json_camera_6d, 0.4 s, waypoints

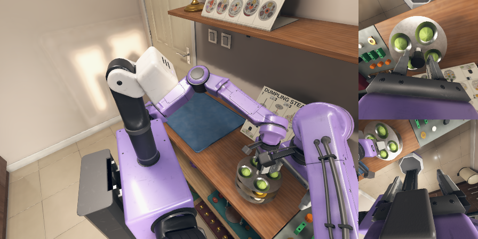R 278 165 477, 10 75 66, 32 60 -73, 94. L 329 182 757, 10 75 66, -11 -65 75, 46. Base. Camera 863, -10 -75 -66
{"right": {"position": [0.278, 0.165, 0.477], "rotation": [0.944, -0.281, 0.174, 0.315, 0.603, -0.733], "gripper": 0.094}, "left": {"position": [0.329, 0.182, 0.757], "rotation": [-0.989, 0.147, -0.022, -0.113, -0.648, 0.754], "gripper": 0.046}, "base": [0.000, 0.000, 0.000]}

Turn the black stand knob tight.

{"right": {"position": [0.278, 0.165, 0.478], "rotation": [0.944, -0.281, 0.174, 0.315, 0.603, -0.732], "gripper": 0.094}, "left": {"position": [0.330, 0.182, 0.757], "rotation": [-0.408, 0.631, -0.660, -0.908, -0.203, 0.368], "gripper": 0.046}, "base": [0.000, 0.000, 0.000]}
